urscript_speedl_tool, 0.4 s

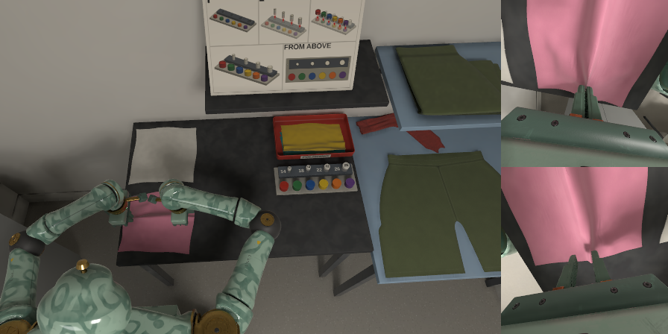R -227 1153 399, 0 100 0, -5 0 100, 27. L -420 1151 395, 1 100 0, 6 0 -100, 2. Base. Camera 1197, 0 89 46, 100 0 0

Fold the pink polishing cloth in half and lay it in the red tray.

speedl(in_tool([0.004, -0.002, 0.017, 0.00, 0.00, 0.00]), a=5) # right
rq_move(160) # right
speedl(in_tool([0.000, 0.000, 0.000, 0.00, 0.00, 0.00]), a=5) # left
rq_move(245) # left
set_base([0.000, 0.000, 0.000])
